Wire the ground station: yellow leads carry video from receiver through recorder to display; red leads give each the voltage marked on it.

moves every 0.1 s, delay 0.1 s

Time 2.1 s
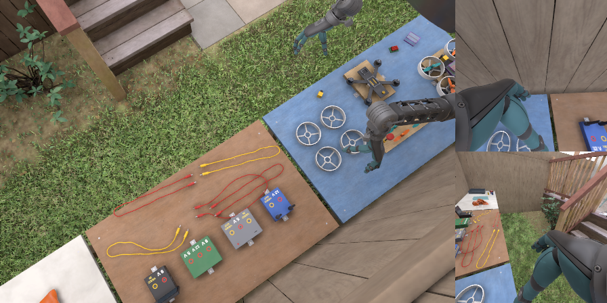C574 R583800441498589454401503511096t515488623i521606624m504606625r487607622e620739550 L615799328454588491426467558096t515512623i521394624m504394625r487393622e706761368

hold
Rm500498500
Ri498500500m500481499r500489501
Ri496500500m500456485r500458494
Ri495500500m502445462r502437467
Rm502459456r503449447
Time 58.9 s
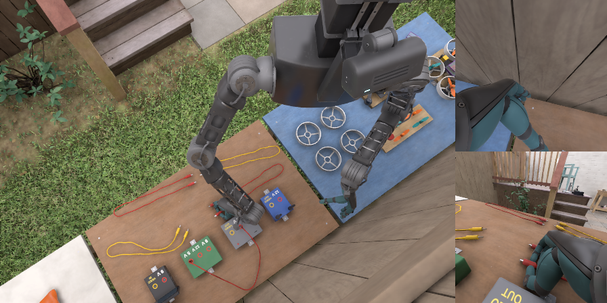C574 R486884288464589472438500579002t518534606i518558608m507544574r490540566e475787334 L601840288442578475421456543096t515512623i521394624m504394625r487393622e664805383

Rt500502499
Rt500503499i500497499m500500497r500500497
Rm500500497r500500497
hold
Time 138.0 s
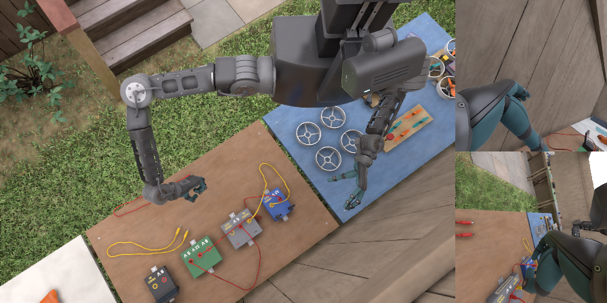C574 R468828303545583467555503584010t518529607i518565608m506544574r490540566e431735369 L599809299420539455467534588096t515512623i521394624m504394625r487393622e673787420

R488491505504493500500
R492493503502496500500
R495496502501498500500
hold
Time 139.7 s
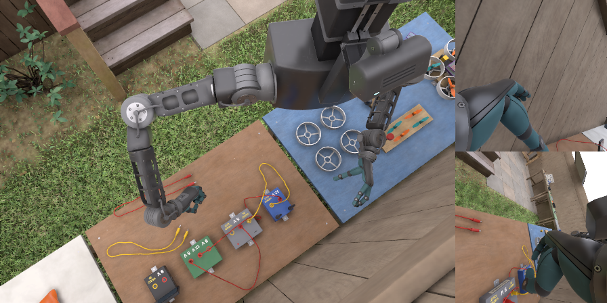C574 R472824290550585483535499594010t518529607i518565608m506544574r490540566e432736352 L607809301426539445456534583096t515512623i521394624m504394625r487393622e668787428

B505488573
B505488574
B504488571
B503489564
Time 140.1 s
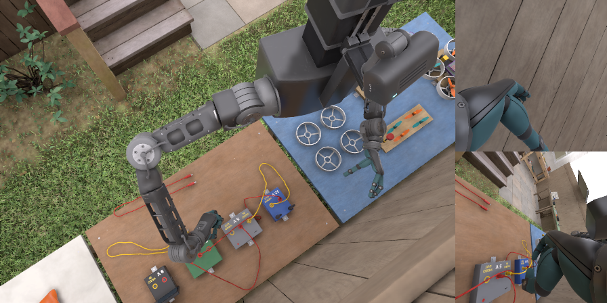C574 R490824268553585494514499599010t518529607i518565608m506544574r490540566e438736321 L620809308440539431440534572096t515512623i521394624m504394625r487393622e652787444

B502491554
B501493542
B500496528
B500498512
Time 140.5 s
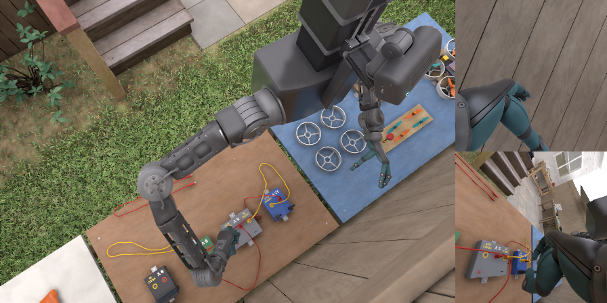C574 R504824256553585502499499600010t518529607i518565608m506544574r490540566e446737298 L627809314451539423429534562096t515512623i521394624m504394625r487393622e637787455

hold
hold
hold
hold
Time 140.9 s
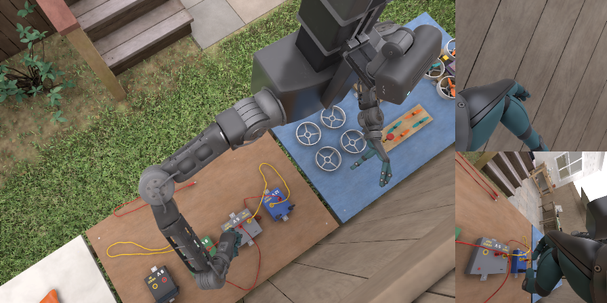C574 R505824255553585502498499600010t518529607i518565608m506544574r490540566e448736295 L627809315451539422429534562096t515512623i521394624m504394625r487393622e635787456

hold
R495500501501503502500
R490500501502506504500
R485500502503510506500
R481500502503514508500
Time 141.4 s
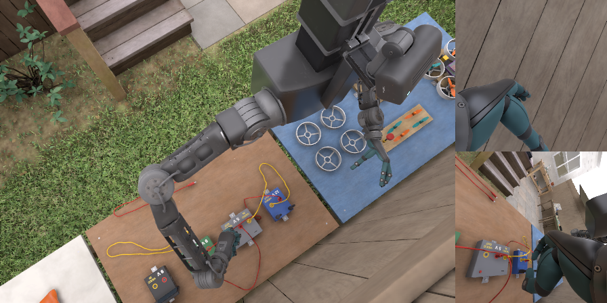C574 R503824255551586501502497600010t518529607i518565608m506544574r490540566e447734295 L628809315451539422429534562096t515512623i521394624m504394625r487393622e635787456

R475500503505518510500
R471500503507522511500
R469501503508523512500
R468501503508524512500
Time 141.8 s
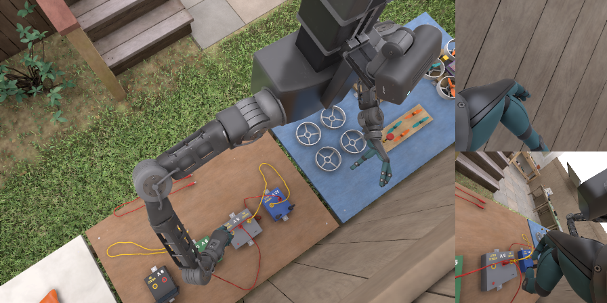C574 R493825256538592496528492596010t518529607i518565608m506544574r490540566e446725296 L628809315451539422429534562096t515512623i521394624m504394625r487393622e635787456

R468502503508524511500
R467501503508524510500
R467502503509523510500
R467502503510523509500
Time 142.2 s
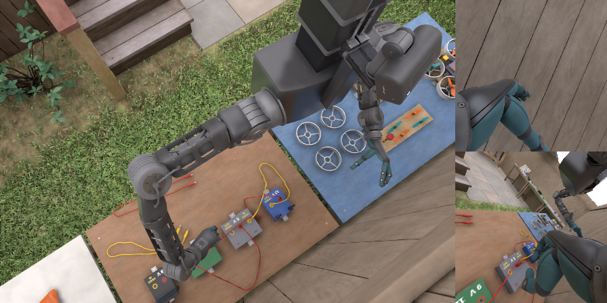C574 R478825258521598498561489578010t518529607i518565608m506544574r490540566e447717297 L628809315451539422429534562096t515512623i521394624m504394625r487393622e635787456

R467503504510524508500
R467503504510524508500
R467504503511524508500
R467505503511524507500
